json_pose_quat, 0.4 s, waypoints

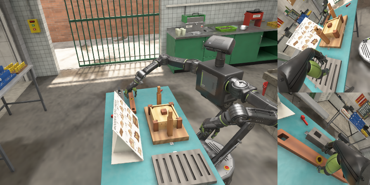R 565 -414 59, 0 -1 -100, 96 -26 0, 53, tips 15 13 124, 24 81 126, 6 81 125, -10 40 66, -21 39 59. L 402 380 196, 1 0 -100, -50 87 0, 19, tips 15 -30 125, 24 -64 126, 6 -64 125, -10 -41 66, -22 -39 59. Base. Camera 997 945 903, -30 -82 -49, -92 38 -6
{"right": {"position": [0.565, -0.414, 0.059], "rotation": [0.002, 0.795, 0.607, -0.001], "gripper": 0.053, "thumb": [0.015, 0.013, 0.124], "index": [0.024, 0.081, 0.126], "middle": [0.006, 0.081, 0.125], "ring": [-0.010, 0.040, 0.066], "little": [-0.021, 0.039, 0.059]}, "left": {"position": [0.402, 0.380, 0.196], "rotation": [0.004, -0.258, 0.966, -0.001], "gripper": 0.019, "thumb": [0.015, -0.030, 0.125], "index": [0.024, -0.064, 0.126], "middle": [0.006, -0.064, 0.125], "ring": [-0.010, -0.041, 0.066], "little": [-0.022, -0.039, 0.059]}, "base": [0.000, 0.000, 0.000]}

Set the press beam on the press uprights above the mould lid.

{"right": {"position": [0.564, -0.415, 0.035], "rotation": [0.000, 0.793, 0.609, 0.000], "gripper": 0.055, "thumb": [0.015, 0.011, 0.124], "index": [0.024, 0.082, 0.126], "middle": [0.006, 0.082, 0.125], "ring": [-0.010, 0.041, 0.065], "little": [-0.021, 0.040, 0.058]}, "left": {"position": [0.403, 0.380, 0.196], "rotation": [0.003, -0.257, 0.966, -0.002], "thumb": [0.015, -0.029, 0.125], "little": [-0.021, -0.039, 0.059]}}
